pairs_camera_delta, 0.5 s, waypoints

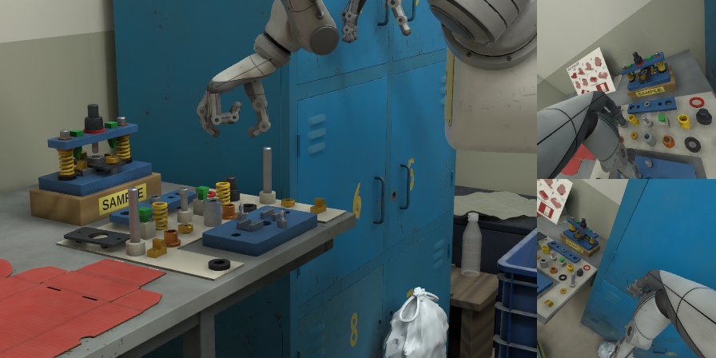R 211 -288 1756, 8 99 10, -84 1 54, 104, tips 9 -10 133, 25 112 135, 7 113 135, -11 113 131. L -60 -75 1526, -1 96 28, 100 1 0, 29, tips 14 -18 122, 17 -80 124, 7 -47 80, -11 -43 72. Camera 466, -1 -97 -25

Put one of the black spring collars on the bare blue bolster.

R: position x=-1 y=+0 z=+0 rotation rx=+0.2 ry=+0.0 rz=-0.1 | L: position x=+22 y=+100 z=+126 rotation rx=+2.7 ry=-9.1 rz=-1.8 grip=-2 thumb thumb_x=+0 thumb_y=-3 thumb_z=+0 index index_x=+0 index_y=+0 index_z=+0 middle middle_x=+0 middle_y=+0 middle_z=+1 ring ring_x=+0 ring_y=+0 ring_z=-1
